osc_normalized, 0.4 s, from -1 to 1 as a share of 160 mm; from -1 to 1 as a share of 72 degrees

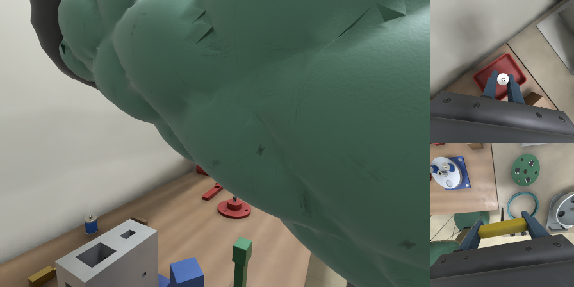R 501 -502 222, -1 0 -100, 18 -98 0, 79. L 807 -387 69, 31 -34 -89, -74 -67 0, 21. Camera 393 293 283, 50 -84 -22, -85 -52 4

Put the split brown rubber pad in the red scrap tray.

[0.001, 0.000, 0.000, 0.000, 0.000, 0.000, -0.26, -0.012, 0.003, -0.181, -0.007, -0.005, 0.000, 1.00]
